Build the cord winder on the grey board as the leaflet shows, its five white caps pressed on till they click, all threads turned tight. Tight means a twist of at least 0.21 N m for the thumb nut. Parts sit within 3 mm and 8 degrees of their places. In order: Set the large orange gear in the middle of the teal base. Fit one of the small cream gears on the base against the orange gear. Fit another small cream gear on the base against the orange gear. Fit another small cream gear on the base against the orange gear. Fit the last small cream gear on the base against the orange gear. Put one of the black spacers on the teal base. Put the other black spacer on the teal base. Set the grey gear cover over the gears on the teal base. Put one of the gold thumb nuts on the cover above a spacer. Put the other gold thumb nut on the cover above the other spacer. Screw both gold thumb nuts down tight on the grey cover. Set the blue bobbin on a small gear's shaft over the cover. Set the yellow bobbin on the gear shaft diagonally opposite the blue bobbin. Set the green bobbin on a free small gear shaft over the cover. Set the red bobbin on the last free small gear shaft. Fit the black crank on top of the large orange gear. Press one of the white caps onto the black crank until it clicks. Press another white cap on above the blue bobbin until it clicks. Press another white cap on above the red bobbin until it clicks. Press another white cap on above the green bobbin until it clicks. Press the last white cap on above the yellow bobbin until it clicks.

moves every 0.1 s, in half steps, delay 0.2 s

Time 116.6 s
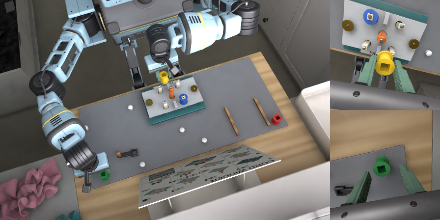C562 R424747324500600500405500470056e383701389 L481725409501600500404500471033e554679433

L496530499
L500510500
hold
hold
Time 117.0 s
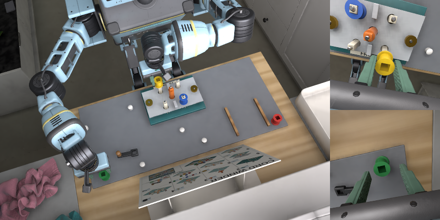C562 R424747324500600500405500470056e383701389 L479732410500600500404500472033e553682431

hold
L501502498
L501506498
L501510498
L501510498
L500510500
